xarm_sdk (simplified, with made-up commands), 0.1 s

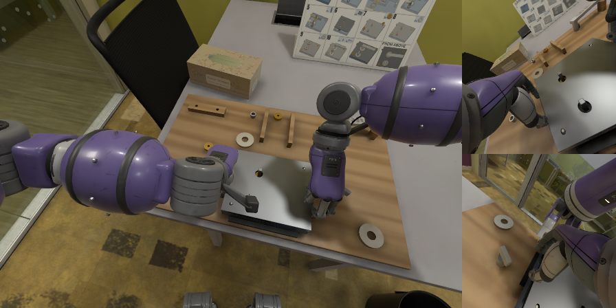R 339 -199 790, -1 -1 -100, -99 12 1, 46, tips 15 16 124, 24 77 125, 6 78 125, -10 40 66. L 390 10 787, 3 0 -100, -97 23 -3, 29, tips 15 -16 124, 15 -77 125, 7 -44 74, -10 -40 66. Base. Head 0 58. Camera 170 0 1246, 53 0 -85, 0 -100 0
right.set_servo_cartesian([339.3, -198.6, 789.9, 179.5, -0.3, -97.0])
right.set_gripper_position(411)
right.move_thumb(14.9, 16.2, 124.2)
right.move_index(23.9, 77.5, 125.2)
right.move_middle(6.3, 77.6, 125.0)
right.move_ring(-9.9, 40.1, 65.8)
left.set_servo_cartesian([389.9, 10.3, 787.2, -178.4, 0.5, -103.1])
left.set_gripper_position(259)
left.move_thumb(14.7, -16.3, 124.5)
left.move_index(14.6, -77.2, 125.3)
left.move_middle(6.6, -43.8, 74.2)
left.move_ring(-10.0, -40.3, 66.0)
base.move(0.0, 0.0, 0.0)
head.move(0.1, 57.9)

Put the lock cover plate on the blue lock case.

right.set_servo_cartesian([339.4, -194.5, 782.4, 179.7, 0.1, -96.8])
right.set_gripper_position(405)
right.move_thumb(6.0, 16.6, 123.4)
right.move_index(23.8, 77.2, 125.2)
right.move_middle(4.5, 76.4, 124.4)
right.move_ring(-10.1, 40.7, 65.1)
left.set_servo_cartesian([388.9, 5.1, 783.3, -178.3, 0.0, -103.0])
left.set_gripper_position(228)
left.move_thumb(26.3, -19.2, 124.1)
left.move_index(14.9, -77.2, 125.0)
left.move_middle(6.6, -43.5, 73.7)
left.move_ring(-10.0, -40.4, 65.5)
base.move(0.1, 0.0, 0.0)
